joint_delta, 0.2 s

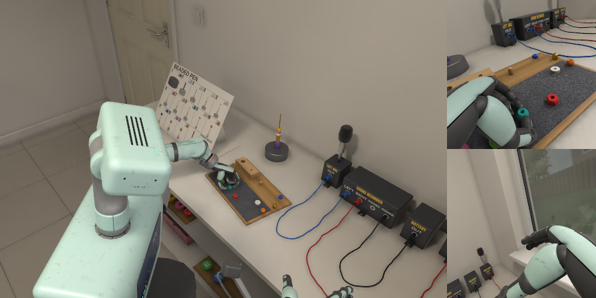R joints -1 130 36 137 -144 32 -28, 433 -112 438, 36 82 -44, 93 -30 21, 81, tips 13 -10 103, 18 89 104, 3 90 105. L joints -39 42 38 102 117 -59 6, 239 536 10, 23 -53 -82, -91 -41 0, 5, tips 15 -26 90, 15 -50 92, 5 -37 57. Torso joints 223. Base. Camera 318 -456 981, -8 78 -62, 99 10 0

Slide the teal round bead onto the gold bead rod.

L494506506507504500509495t500496499i501504499m500500498 B500500500
